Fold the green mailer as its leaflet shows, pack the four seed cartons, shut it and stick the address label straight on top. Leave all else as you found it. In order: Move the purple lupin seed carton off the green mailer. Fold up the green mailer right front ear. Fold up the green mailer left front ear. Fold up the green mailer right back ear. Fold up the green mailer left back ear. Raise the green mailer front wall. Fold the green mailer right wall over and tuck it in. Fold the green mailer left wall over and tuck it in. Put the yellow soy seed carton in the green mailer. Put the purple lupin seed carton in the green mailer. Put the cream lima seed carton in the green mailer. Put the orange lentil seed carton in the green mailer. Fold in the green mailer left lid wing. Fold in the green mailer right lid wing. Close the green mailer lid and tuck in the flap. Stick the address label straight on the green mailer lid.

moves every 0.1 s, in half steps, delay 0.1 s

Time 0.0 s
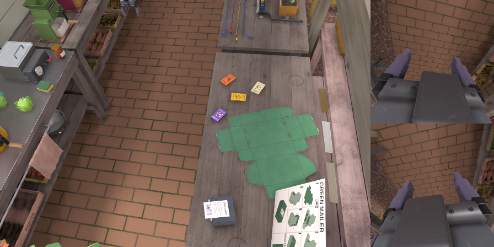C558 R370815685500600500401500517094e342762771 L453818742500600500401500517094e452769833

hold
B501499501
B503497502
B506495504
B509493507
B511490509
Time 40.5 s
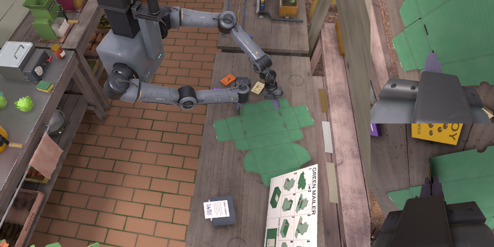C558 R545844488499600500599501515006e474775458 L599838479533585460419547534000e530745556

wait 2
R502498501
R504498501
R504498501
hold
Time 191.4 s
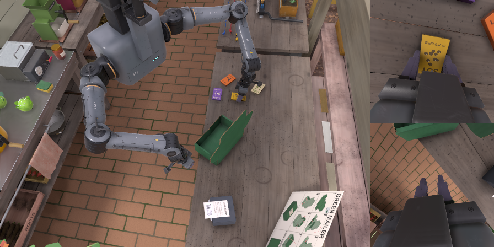C558 R472824392517597519575500434026e392728379 L549852514483599504520500598054e543739567

L500456500500500500497
L500450500
L500460500
L500474500
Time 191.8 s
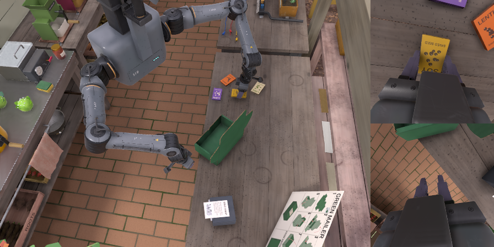C558 R472824392517597519575500434026e392728379 L549843514484599503520500598054e543736571

L500486500
hold
L500500500
hold
L499498497500498500500
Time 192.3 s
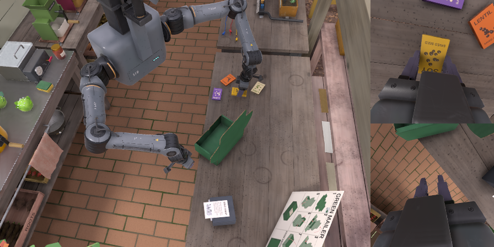C558 R472824392517597519575500434026e392728379 L549840514483599504520500598054e542735572

L498488492500488500500e500490500
L497478483500474500500
L496472471500460500500
L495470462500448500500
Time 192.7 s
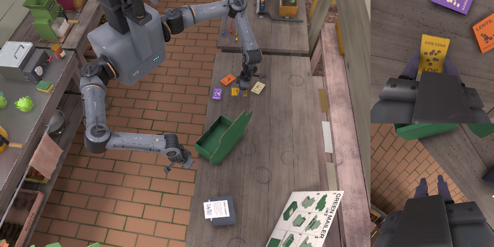C558 R472824392517597519575500434026e392728379 L548836510483599501501500600054e542733572

L491474453500442500500
L489482446500442500500
L489486442498442499500
L489488442498442499500
